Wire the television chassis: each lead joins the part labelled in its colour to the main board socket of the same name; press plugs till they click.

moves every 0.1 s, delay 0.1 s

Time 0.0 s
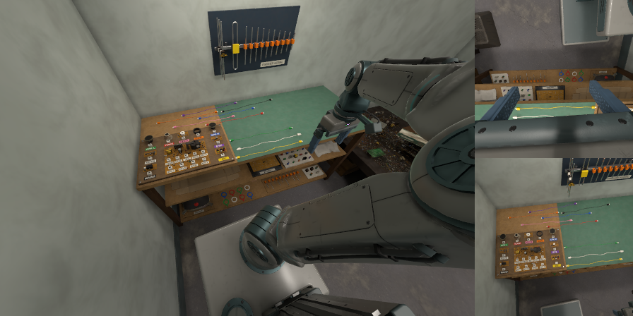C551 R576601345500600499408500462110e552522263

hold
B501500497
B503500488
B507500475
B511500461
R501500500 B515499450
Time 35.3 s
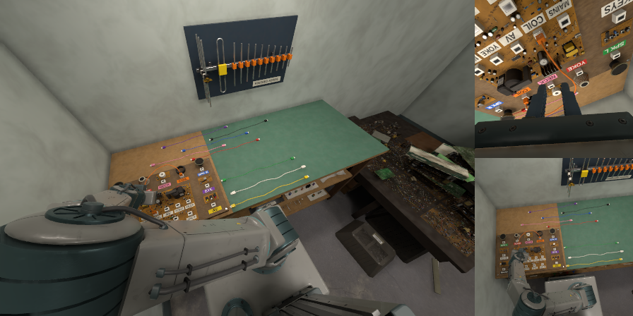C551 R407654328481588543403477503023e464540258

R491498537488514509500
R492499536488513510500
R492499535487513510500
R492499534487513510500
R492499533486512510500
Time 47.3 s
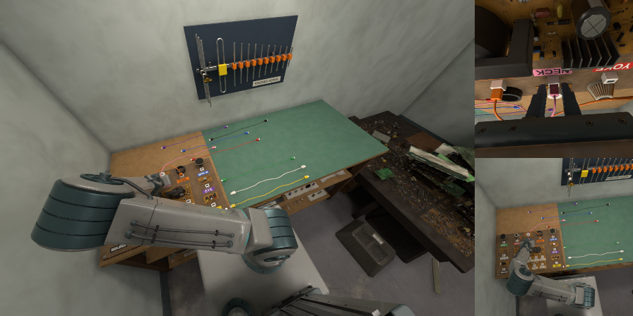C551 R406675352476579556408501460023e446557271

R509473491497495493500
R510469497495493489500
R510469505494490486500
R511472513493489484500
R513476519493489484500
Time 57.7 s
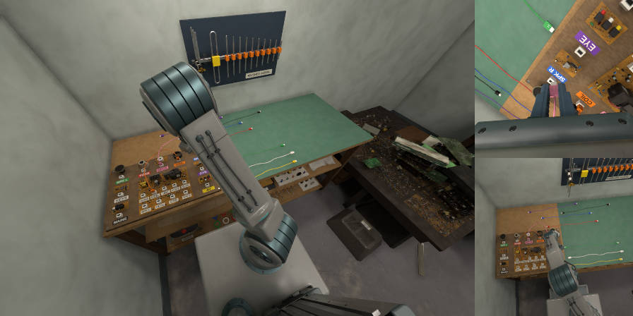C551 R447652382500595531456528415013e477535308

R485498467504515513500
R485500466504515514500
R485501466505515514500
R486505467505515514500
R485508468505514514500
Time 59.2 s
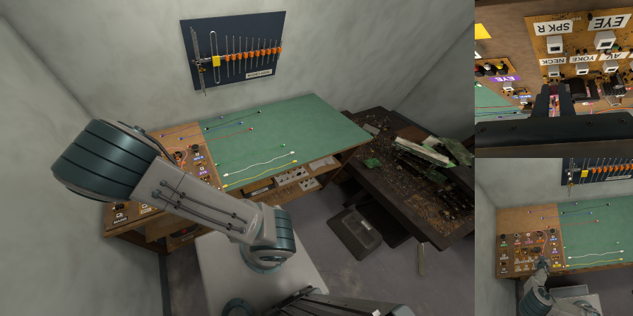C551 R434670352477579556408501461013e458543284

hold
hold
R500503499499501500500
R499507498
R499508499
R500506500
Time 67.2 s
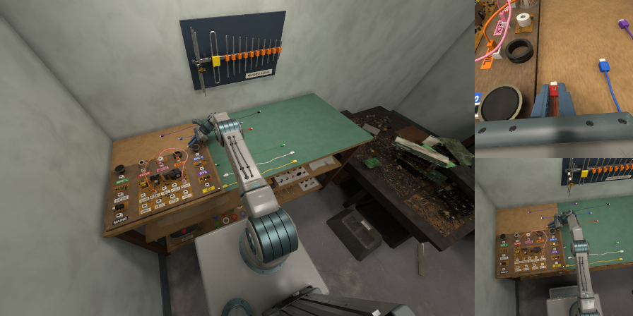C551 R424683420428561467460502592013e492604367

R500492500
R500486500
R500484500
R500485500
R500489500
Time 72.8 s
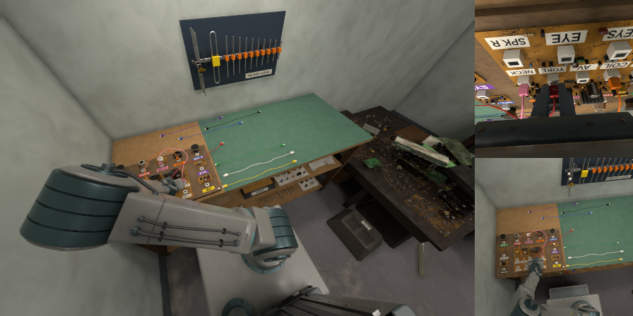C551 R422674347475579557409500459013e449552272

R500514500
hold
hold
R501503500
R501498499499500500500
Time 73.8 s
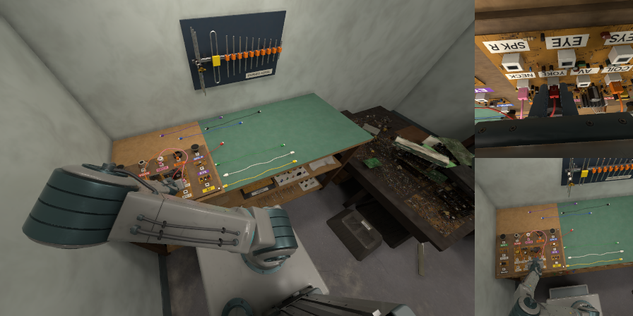C551 R422675347475579556409501459023e450552272

R501500499
R501500499
R502496497
R504489495500499499500
R507480493500497496500
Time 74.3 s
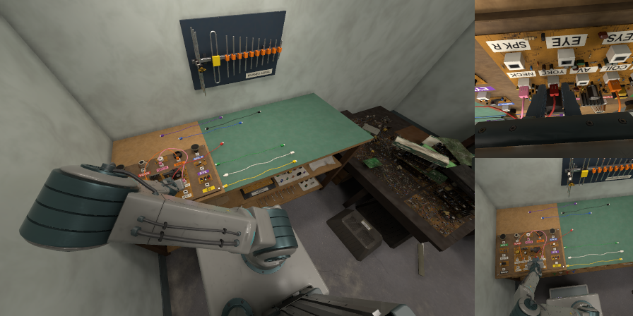C551 R423672345476579556409502458023e451550271

R509472493499494493500
R510468497498490489500
R509468503498488486500
R509469508499487484500
R508471512499486484500
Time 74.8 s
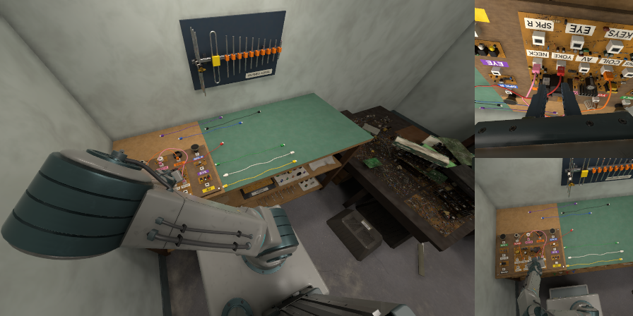C551 R427658345482585550419517444023e463538268

R510474517498486484500
R512478522498487484500
R514483524498487484500
R515487525498486484500
R516491528498486484500
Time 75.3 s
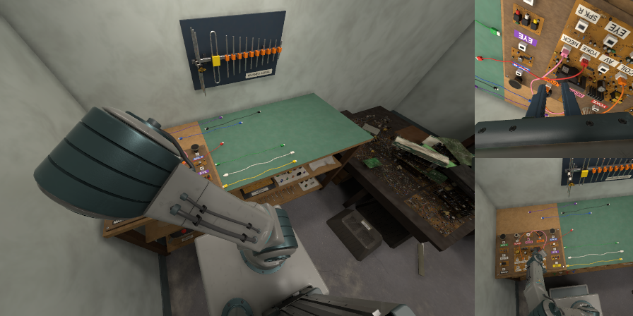C551 R433648355495589545442534426023e471532278

R516494529498486484500
R516497528498487484500e495504520
R516498529498487484500
R517500529499486484500
R517500529499486485500
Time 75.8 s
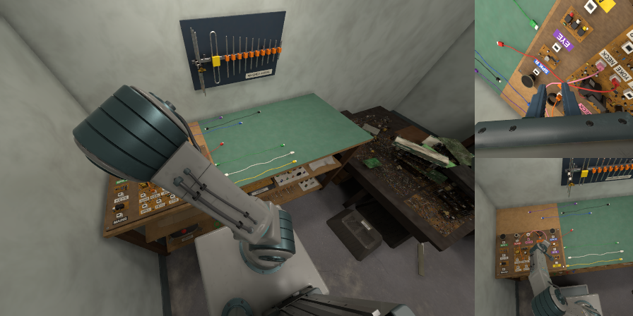C551 R441646370510590542473543414023e469534289

R517500528498486485500
R516500529498487484500
R516502529498487484500
R516503529498486484500
R517505528498486484500
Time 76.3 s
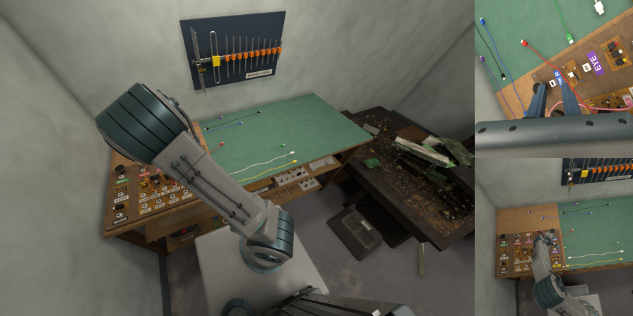C551 R449647384524587543506543410023e466539299

R517507528499486484500
R515510527499486485500
R515511527498487485500
R515514526498487484500
R514516525499486484500
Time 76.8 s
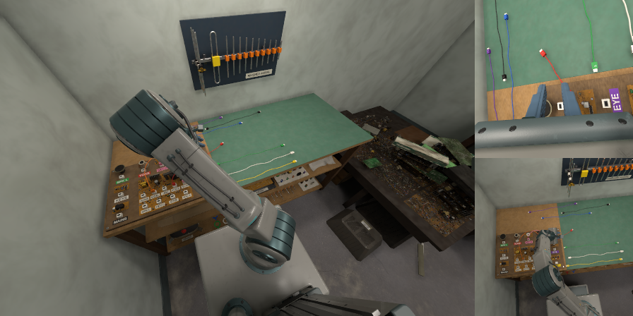C551 R457652398537580547538534414023e460547308

R514518523499486484500
R513518523498486484500
R513521523498486484500
R512522522498486485500
R512522520498487485500
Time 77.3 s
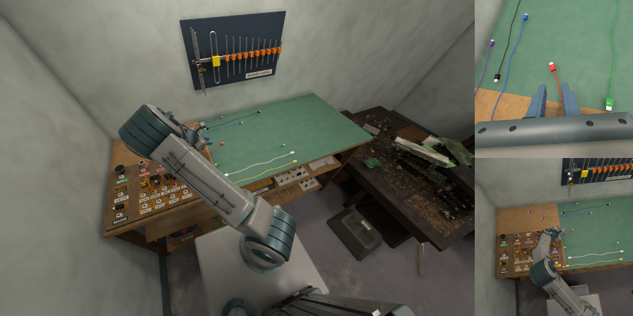C551 R464662410545571555565516426023e453560315

R512522519499487485500
R511521517499489487500
R508519513499491491500
R506513509500495495500
R504509506
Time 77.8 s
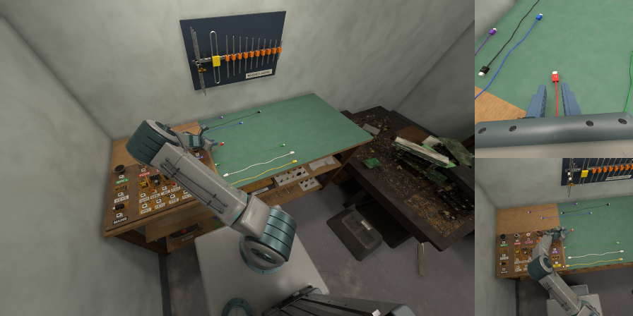C551 R468672417548563561578501438023e448572319

R501504503500499499500e496508500
hold
R500500499500500500500
hold
hold
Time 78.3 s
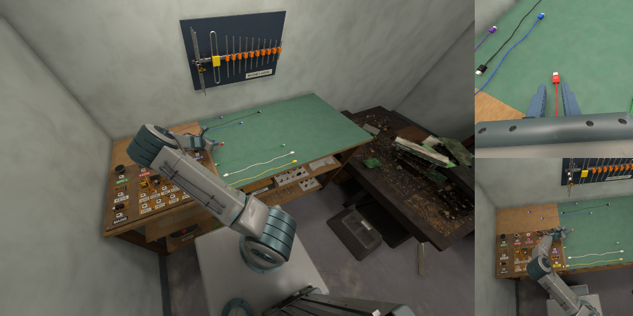C551 R469673418548562562579501438023e447574319

R504504504
R509508509500500499500
R515513515501500498500
R516516518501500498500
R513517514
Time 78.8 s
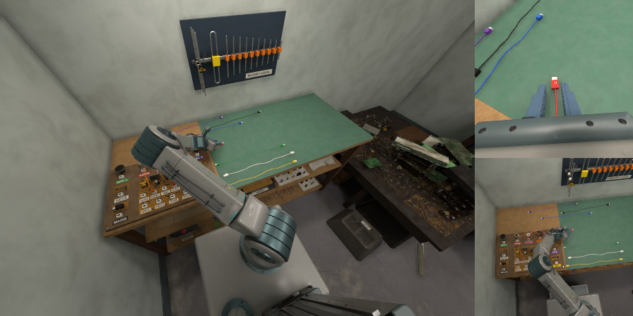C551 R474678424550561562579499438023e447580323

R508515509
R504510505
R503507503
R501504501
hold
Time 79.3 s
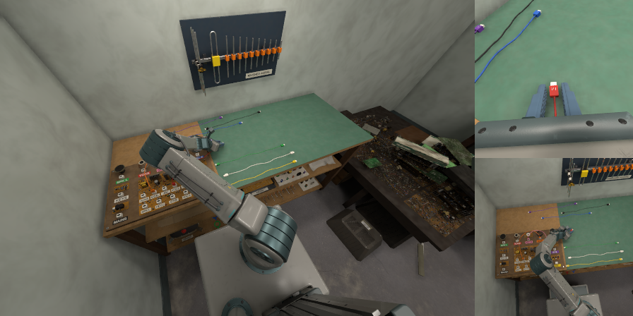C551 R476682426549561562579499438023e447585326

R500500500
R500500500500500500477
hold
R500500500
hold
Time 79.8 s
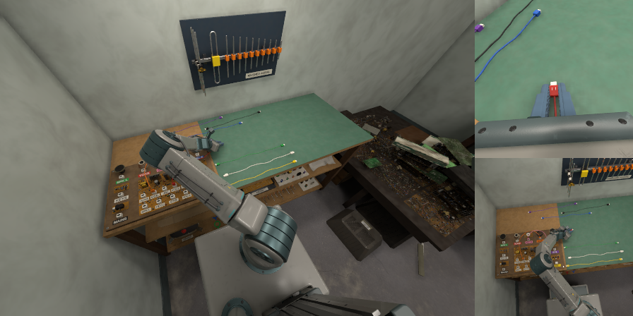C551 R476682426549561562579499438013e446585326

R501499500
R500496500
R500492500
R500487500
R501484500
R501485500
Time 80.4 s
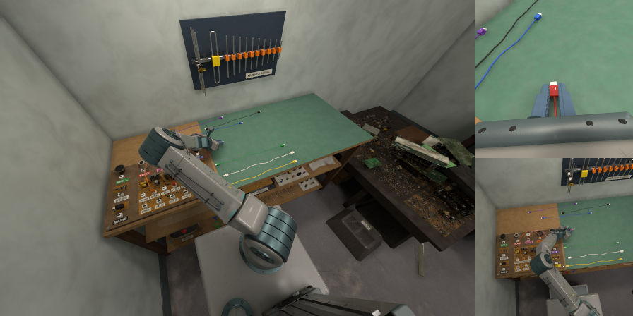C551 R476678426549561562579499438013e448581326

R500489500
R500494500
hold
hold
hold
R498496496501501502500
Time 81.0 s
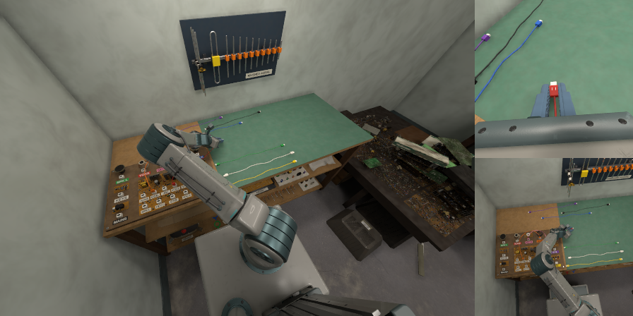C551 R476675426549561562579499438013e448579325

R496491490501504504500
R493483481501507508500
R491477474501510511500
R490471468502512514500
R489469466502514515500
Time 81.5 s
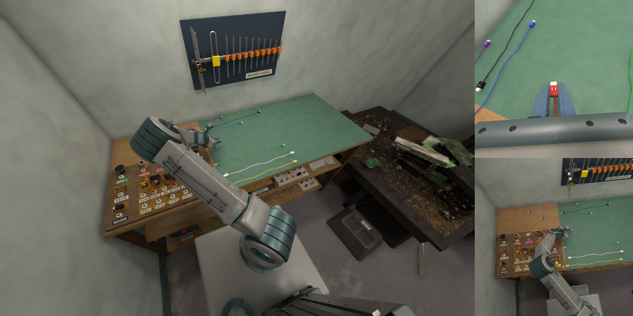C551 R472666416548566558569512429013e451566319

R488470465502514516500
R488471464501514516500
R487471463502514516500
R488472464502514515500
R490478470501511512500
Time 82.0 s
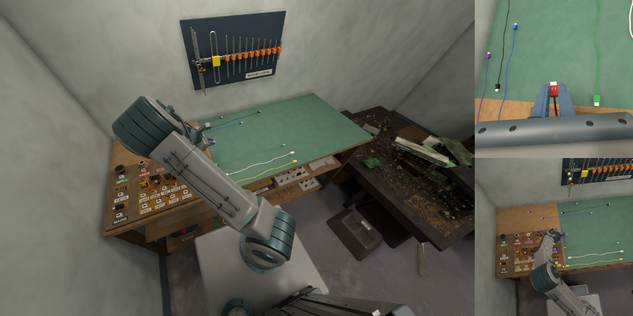C551 R466651398541577550544531416013e461546307

R492484478500508509500
R496492488500505505500
R498497496500502502500
hold
hold
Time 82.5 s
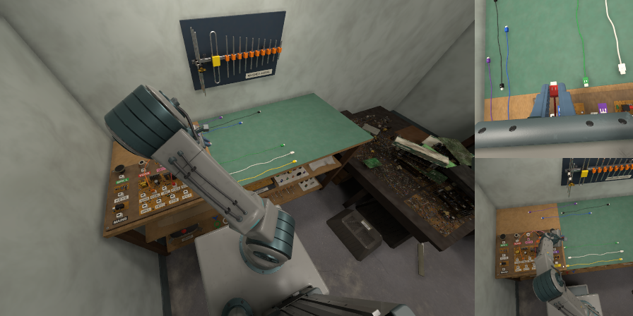C551 R464647392538580547535535413013e465541303

hold
hold
hold
B502500500
B513500500
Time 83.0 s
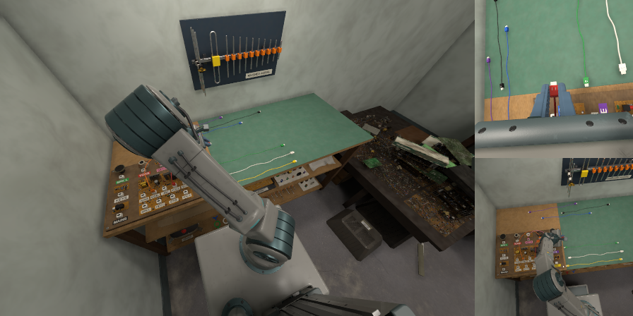C551 R464647392538580547535535413013e465541303

B528500500
B542500500
B545500500
B538500500
B521500500
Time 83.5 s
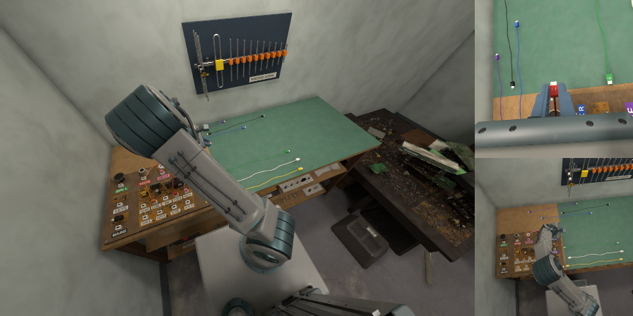C551 R464648392538580547535534413013e465541302

R501499498
hold
hold
hold
hold
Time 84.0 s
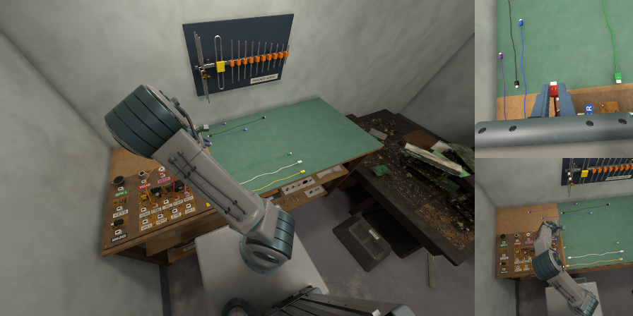C551 R464647392538580547535535413013e465541303

hold
R499497495501501502500
R496493490502503504500
R493487480503506508500
R489483473504509511500
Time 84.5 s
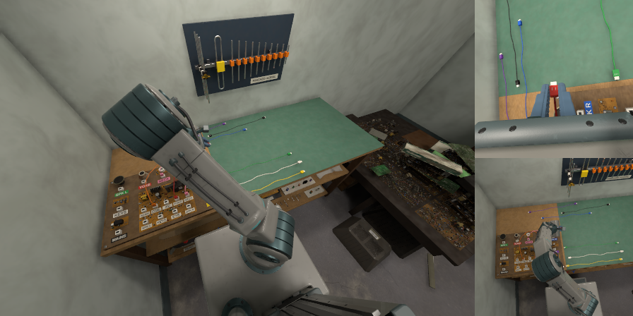C551 R463645388535581547529539413013e467538299

R486480467505511514500
R482481465506511515500
R476484466506512515500
R470489470505512515500
R465495475504512515500
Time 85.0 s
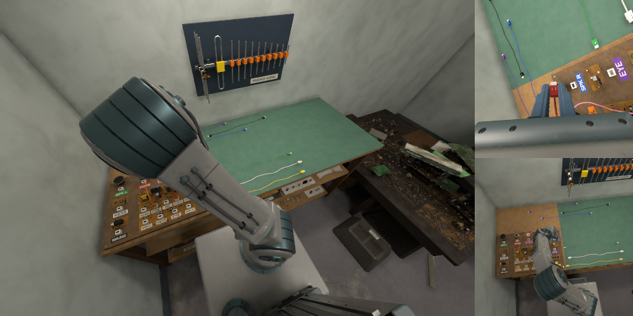C551 R452636372524584550500551414013e474531285

R462500479504512515500
R459505483504512516500
R457509487503512516500e482512487
R456511490503512516500e479514488
R456511490503511516500
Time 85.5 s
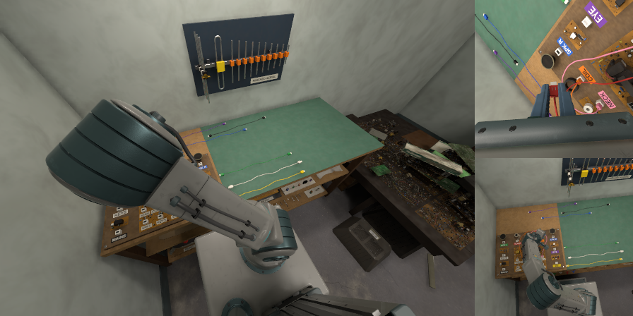C551 R430640363510585552465552422013e467535278

R457511490503511516500
R457511491502512516500
R457512491501512516500
R457512490501512517500
R458512490501511517500
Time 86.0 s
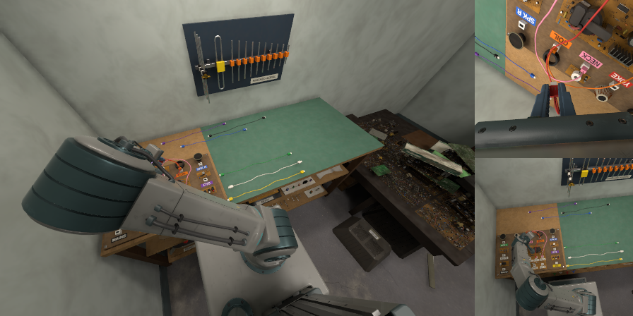C551 R408646358498584554437540434013e458543273

R457512490500511516500
R457514490500511516500
R459517491500512517500
R463521492499512517500
R467526493499511516500
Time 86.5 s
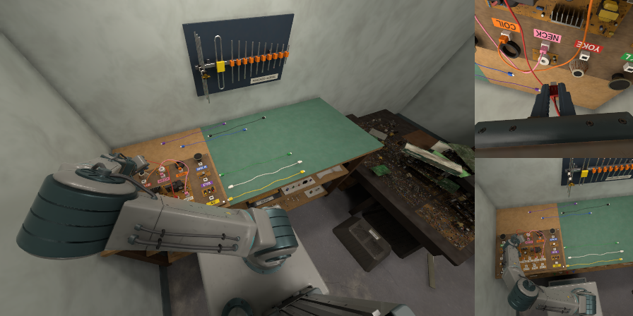C551 R390653354486582555418521448013e448554269

R474531495498510515500
R481533495499509514500
R489530498499508512500
R494525498499505509500
R497517499499503505500
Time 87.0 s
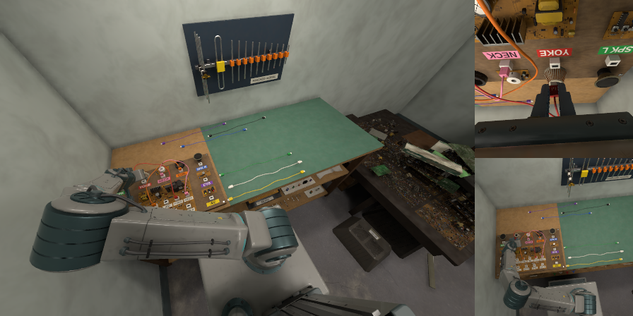C551 R381668352477580556408501460013e441566268

R499510499
R500504500
hold
hold
hold
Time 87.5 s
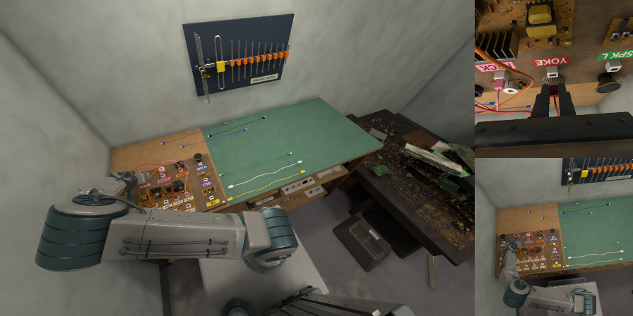C551 R381670352476579556408500461013e440568268

hold
R500505500
R500509501
R500510501
R500507501
R500505500
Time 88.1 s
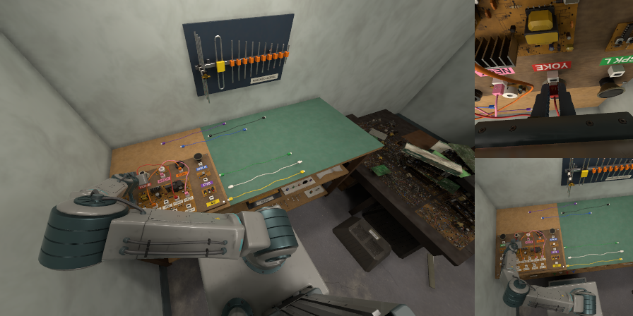C551 R381674352476579556408500461013e438570268

R500506500
R500507500499500500500
R500509500
R500511500498499499500
R500512500
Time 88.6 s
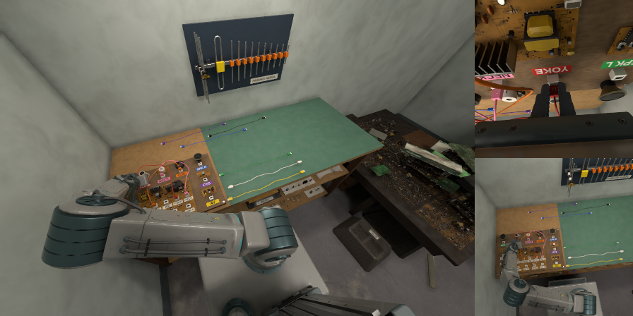C551 R380676352476579556408499461013e437571269

R500511500
R500508500
R500503499499500499500
R500499499500500499500
R500498499
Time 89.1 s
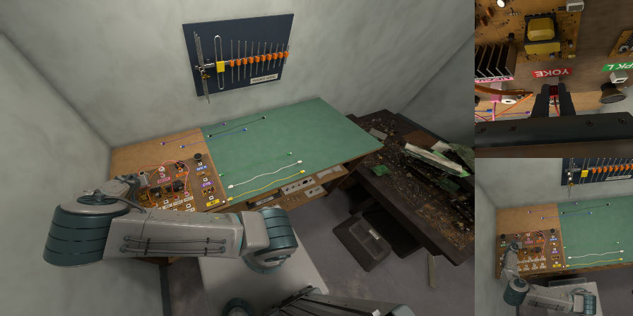C551 R381676352476580556408500461013e438571269

R500498500500500500500
hold
hold
R500498500501500500510
hold
hold
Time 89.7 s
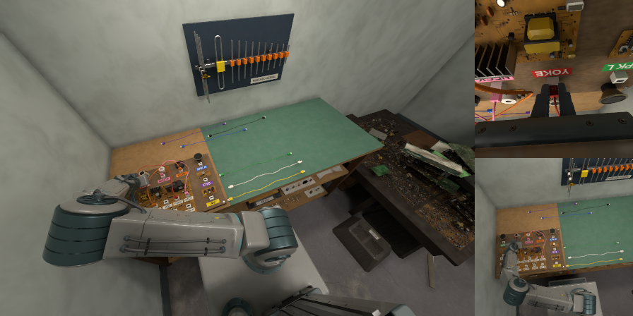C551 R380676352476580556408500461022e438571268

R501500499
R502498498499500500505
R503494495499500501500
R505487493498501503500
R507481491497502506500
